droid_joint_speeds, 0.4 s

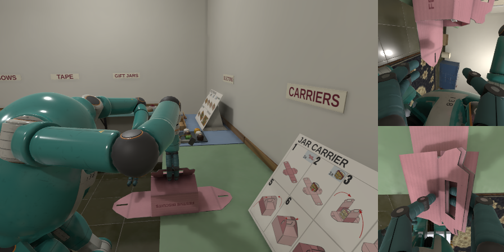R joints 103 55 -62 113 94 -98 169, 441 -99 108, 0 -2 -100, 4 -100 2, 26, tips 0 -19 143, 12 24 146, -12 24 146. L joints 78 76 -85 143 -89 5 -32, 278 -2 65, -5 -93 -36, -3 -36 93, 85, tips 0 52 145, 12 -51 147, -12 -51 146. Torso joints 411. Base. Camera 432 -804 471, 10 96 -26, 99 -10 -1

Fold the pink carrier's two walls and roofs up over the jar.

[-0.05, -0.01, -0.03, 0.01, -0.06, 0.04, 0.00, 0.90, 0.000, 0.013, -0.003, 0.000, -0.013, -0.003, 0.000, -0.013, -0.003, -0.46, -0.23, 0.17, -0.21, 0.06, 0.07, -0.41, 0.32, 0.000, 0.000, 0.000, 0.000, 0.000, 0.000, 0.000, 0.000, 0.000, 0.001, 0.000, 0.000, 0.000]
